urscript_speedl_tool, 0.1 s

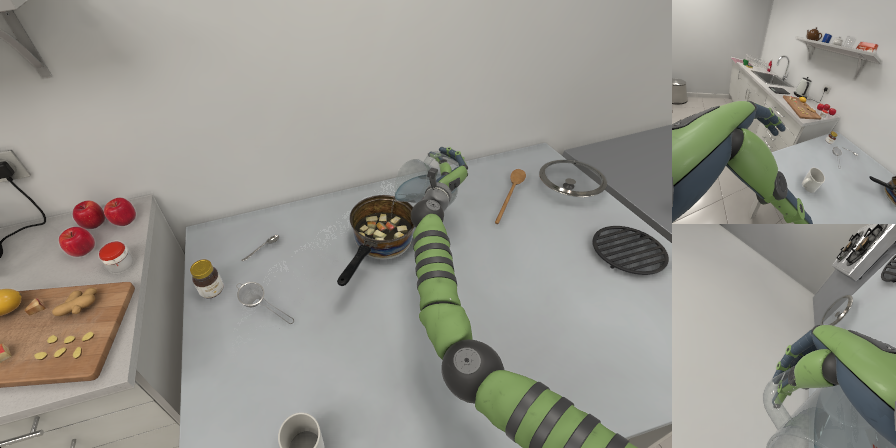R 233 639 921, -16 2 99, 99 3 16, 14, tips 11 23 146, 23 50 144, 6 54 145. L -25 468 -88, -4 62 78, 99 12 -5, 118, tips 15 27 141, 23 -110 144, 6 -110 144. Camera 1636, -6 69 72, 100 9 0

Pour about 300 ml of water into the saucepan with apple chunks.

speedl(in_tool([0.000, 0.000, 0.000, 0.00, 0.00, 0.00]), a=5) # right
rq_move(234) # right
set_thumb([0.000, 0.000, 0.000]) # right
set_index([0.000, 0.000, 0.000]) # right
set_middle([0.000, 0.000, 0.000]) # right
speedl(in_tool([0.000, 0.000, 0.000, 0.00, 0.00, 0.00]), a=5) # left
rq_move(0) # left
set_thumb([0.000, 0.000, 0.000]) # left
set_index([0.000, 0.000, 0.000]) # left
set_middle([0.000, 0.000, 0.000]) # left
